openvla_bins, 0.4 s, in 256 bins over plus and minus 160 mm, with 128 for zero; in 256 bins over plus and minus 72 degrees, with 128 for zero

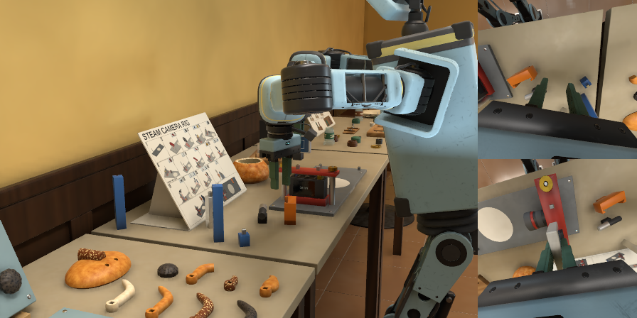R 182 -53 1684, 0 98 21, -39 20 -90, 15. L 108 61 1428, 2 97 23, -69 18 -70, 37. Base. Camera 1376, -2 -97 -22

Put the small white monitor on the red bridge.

126 133 128 129 128 127 0 128 128 128 128 128 128 86 128 128 128
